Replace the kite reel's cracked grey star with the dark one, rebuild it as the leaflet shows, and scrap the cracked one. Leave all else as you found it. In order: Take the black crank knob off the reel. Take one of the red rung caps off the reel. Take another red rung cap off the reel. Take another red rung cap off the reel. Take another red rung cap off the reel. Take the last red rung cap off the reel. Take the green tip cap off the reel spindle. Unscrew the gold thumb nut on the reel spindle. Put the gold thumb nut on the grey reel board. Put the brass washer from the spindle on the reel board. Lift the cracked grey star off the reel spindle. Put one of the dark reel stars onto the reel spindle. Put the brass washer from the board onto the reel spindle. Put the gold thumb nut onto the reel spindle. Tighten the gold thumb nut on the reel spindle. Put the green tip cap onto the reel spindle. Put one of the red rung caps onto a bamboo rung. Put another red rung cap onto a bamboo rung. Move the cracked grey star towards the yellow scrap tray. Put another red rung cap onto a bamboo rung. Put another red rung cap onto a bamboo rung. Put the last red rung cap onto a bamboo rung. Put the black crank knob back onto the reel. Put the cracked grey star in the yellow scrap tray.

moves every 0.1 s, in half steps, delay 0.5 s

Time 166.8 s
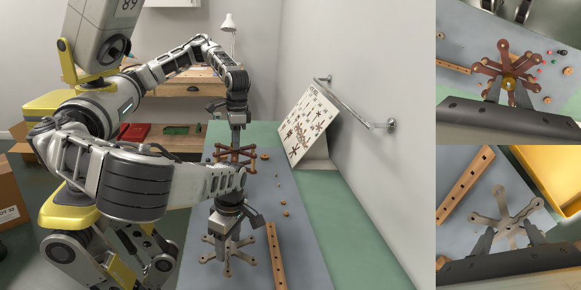C526 R508635382500600500446500416062e476547327 L516601460500600500514500599027e487532525

L500502500502610499500e504514500
L501502502501610502500
L501502502500610500500e503512501
L501502502500610500500
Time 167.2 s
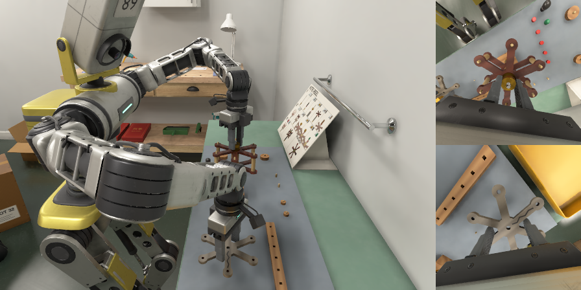C526 R508635382500600500446500416062e476547327 L516601460500600500582500557027e488536526

L500502500502610499500e503510501
L500502500502610499500
L500502500500612500500e501506502
L501502502500610500500
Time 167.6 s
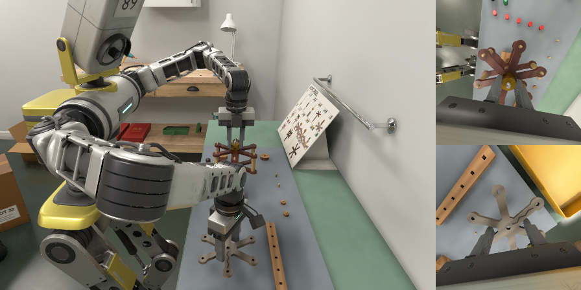C526 R508635382500600500446500416062e476547327 L516601460500600500598500479027e489539527

L501502502500610500500
L500502500500610500500
L500502500502610499500e502506499
L500502500502610499500
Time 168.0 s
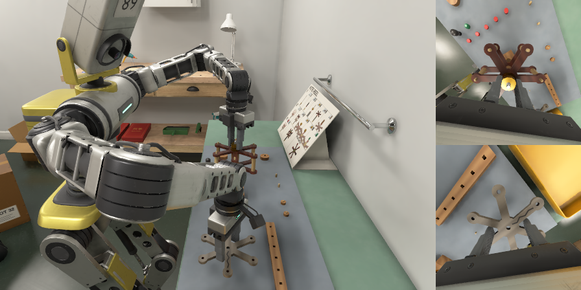C526 R508635382500600500446500416062e476547327 L516601460500600500551500414027e489541527

L500502500500604500500
L501502502500566500500
L500502500500524500514
L500502500500504500509
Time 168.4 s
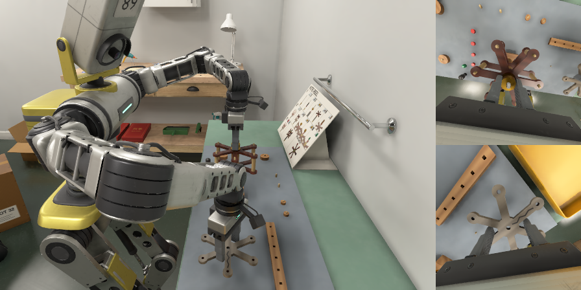C526 R508635382500600500446500416062e476547327 L516601460500600500472500404027e490544527

hold
hold
L500498500502490499500
L500498500500452500500e499490498
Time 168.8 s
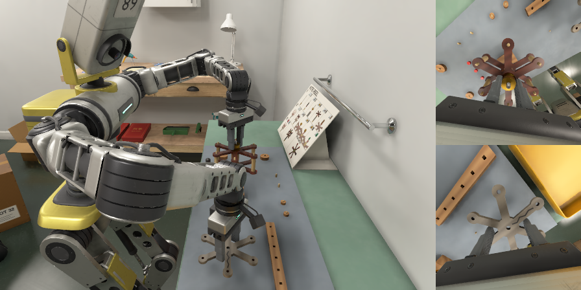C526 R508635382500600500446500416062e476547327 L516601460500600500422500437027e490545527

L500500500500414500500
L500500500500394500500e498484496
L500500500500390500500
L500498500500390500500
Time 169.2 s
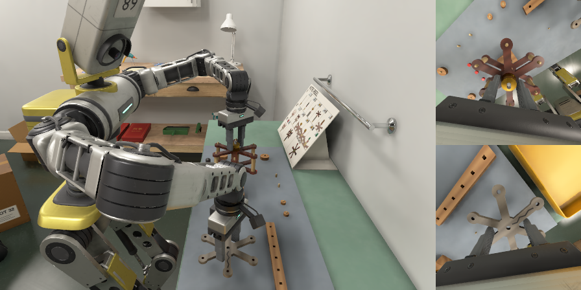C526 R508635382500600500446500416062e476547327 L516602460500600500423500437036e490545527

L500500500500390500500
L500500500500390500500e498486496
L500500500500390500500
L500500500500390500500
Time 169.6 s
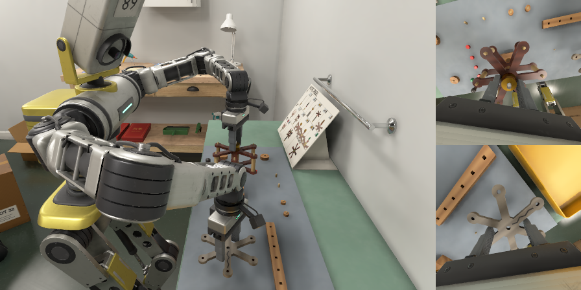C526 R508635382500600500446500416062e476547327 L516602460500600500475500403036e489542527

L500500500500390500500e498486496
L500500500500390500500
L500500500500390500500
L500500500500390500500e496486497
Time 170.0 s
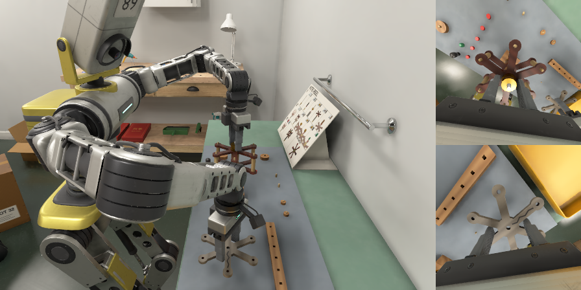C526 R508635382500600500446500416062e476547327 L516601460500600500554500416036e489540527

L500500500500390500500
L499500498500390500500
L500500500500390500500e497484495
L500498500500390500500
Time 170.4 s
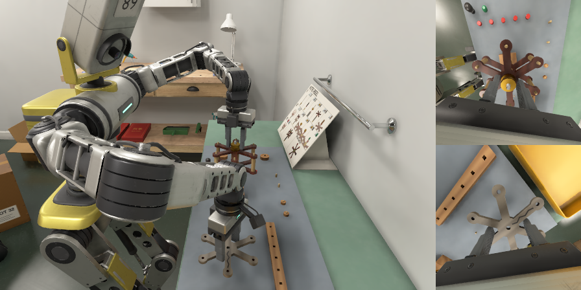C526 R508635382500600500446500416062e476547327 L516602460500600500598500483036e489538526

L500500500500390500500
L500500500500390500500e496482495
L500500500500390500500
L500500500500390500500
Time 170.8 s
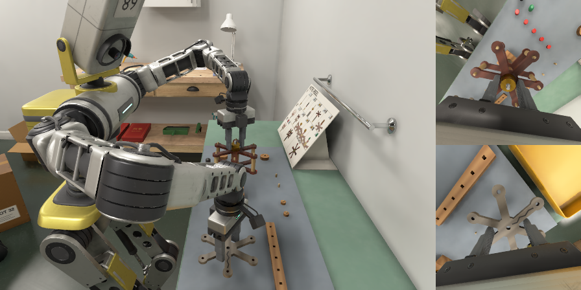C526 R508635382500600500446500416062e476547327 L516602460500600500580500560036e488535525

L500500500500390500500e495482494
L500500500500390500500
L500500500500390500500e494478492
L500500500500390500500
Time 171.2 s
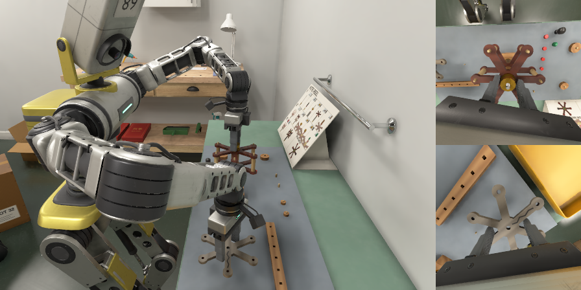C526 R508635382500600500446500416062e476547327 L516601460500600500510500599036e487531524

L500500500499390498500
L500500500500390500500e493478490
L500500500500398500500
L500498500500436500500
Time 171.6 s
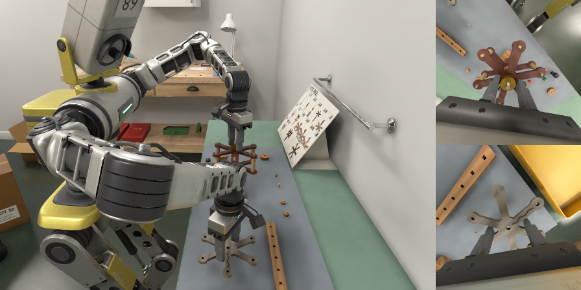C526 R508635382500600500446500416062e476547327 L516601460500600500442500581036e486529523

L498500501500476500500
L500500500
hold
L500500500500502500464
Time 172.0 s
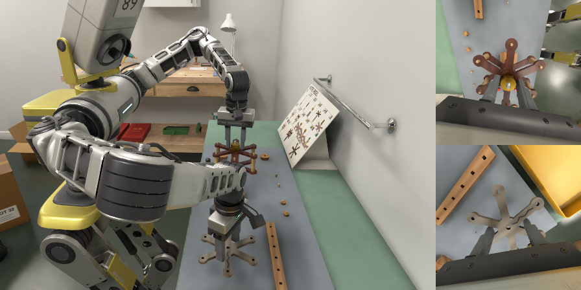C526 R508635382500600500446500416062e476547327 L516602460500600500400500503036e485523521

hold
hold
hold
L500500500500508500500
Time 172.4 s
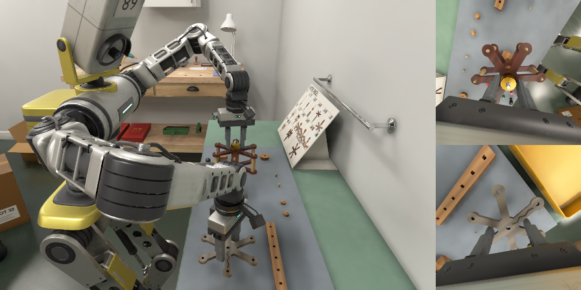C526 R508635382500600500446500416062e476547327 L516601460500600500401500484036e485523520

L500500500500546500500
L500500500500586500500e505514506
L500500500500606500500
L500500500500610500500
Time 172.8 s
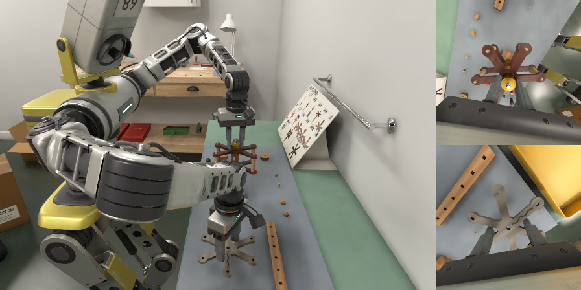C526 R508635382500600500446500416062e476547327 L516601460500600500401500484029e485523521

L500500500500610500500e506520508
L500500500500610500500
L500500500500610500500
L498500501500610500500e504516505
